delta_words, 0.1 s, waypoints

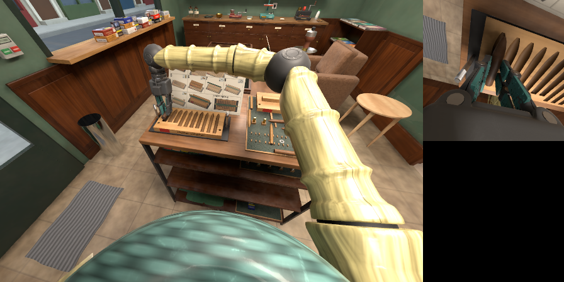R -228 421 588, -3 99 -14, 98 0 -17, 20. Camera 493, 0 74 67, 100 0 0

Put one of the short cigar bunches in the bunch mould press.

R left 1 down 12 away 1 tipaway 0 close 3
